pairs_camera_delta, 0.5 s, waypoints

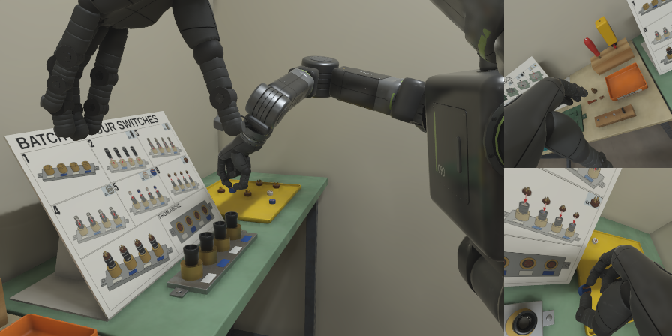R -42 50 924, 1 98 22, -61 -17 77, 5, tips 18 32 107, 19 60 108, 6 45 62, -10 43 56, -22 42 51. L -73 -37 314, 2 97 22, 99 1 -13, 96, tips 15 12 123, 21 -106 124, 4 -106 125, -13 -107 122, -28 -104 102. Base. Camera 343, -2 -98 -22

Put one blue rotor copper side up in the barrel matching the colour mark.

R: position x=+1 y=+32 z=-72 rotation rx=-0.1 ry=+8.0 rz=+1.5 grip=-5 thumb thumb_x=+0 thumb_y=+4 thumb_z=-3 index index_x=+1 index_y=-5 index_z=-2 middle middle_x=+0 middle_y=-1 middle_z=+1 ring ring_x=+0 ring_y=-1 ring_z=+0 little little_x=+0 little_y=+0 little_z=+0 | L: position x=+0 y=+0 z=-1 | base forward=+0 left=+0 turn_left=+0.0
